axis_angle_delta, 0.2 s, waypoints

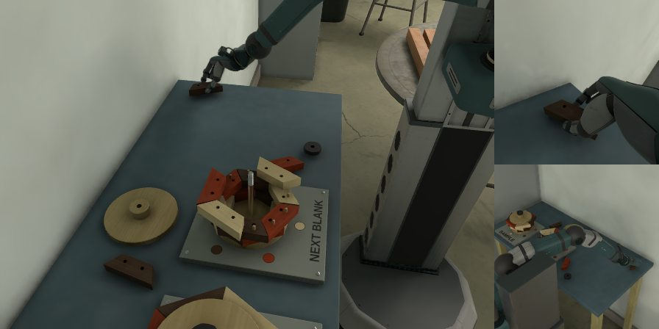R -164 -737 29, 32 -49 -81, -84 -54 0, 17, tips 15 24 124, 17 69 125, 7 43 66. Base. Camera 848 -402 631, -73 -15 -66, -19 98 -1

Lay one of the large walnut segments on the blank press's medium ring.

position: 0.9 0.5 4.5; rotation: -0.03 0.03 1.00 0.5; gripper: 0.2; thumb: 0.3 2.6 -0.8; index: 0.2 -2.5 -0.8; middle: 0.0 0.0 -0.2
base: 0.0 0.0 0.0
